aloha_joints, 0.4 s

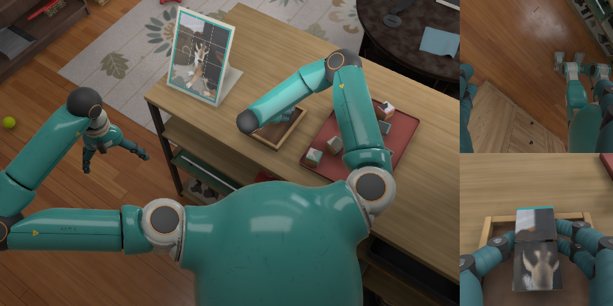R joints 127 36 -113 109 -119 98 59, 547 -149 38, 58 -57 -58, -70 -72 0, 35, tips 0 -26 145, 12 26 146, -12 26 146. L joints 122 117 -63 131 -55 104 -42, 306 346 244, 0 0 -100, 0 -100 0, 126, tips 0 75 145, 12 -74 147, -12 -74 147. Torso joints 387. Base. Camera -303 104 1191, 52 -4 -85, -16 -99 -5
[2.135, 2.036, -1.106, 2.292, -0.966, 1.821, -0.727, 1.00, 0.000, 0.075, 0.145, 0.012, -0.074, 0.147, -0.012, -0.074, 0.147, 2.209, 0.632, -1.974, 1.905, -2.080, 1.711, 1.022, 0.28, 0.000, -0.026, 0.145, 0.012, 0.026, 0.146, -0.012, 0.026, 0.146, 0.387, 0.000, 0.000, 0.000]

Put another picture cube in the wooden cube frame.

[2.135, 2.036, -1.106, 2.292, -0.966, 1.821, -0.728, 1.00, 0.000, 0.075, 0.145, 0.012, -0.074, 0.147, -0.012, -0.074, 0.147, 2.204, 0.630, -1.975, 1.903, -2.084, 1.709, 1.025, 0.30, 0.000, -0.029, 0.145, 0.012, 0.028, 0.147, -0.012, 0.028, 0.147, 0.387, 0.000, 0.000, 0.000]
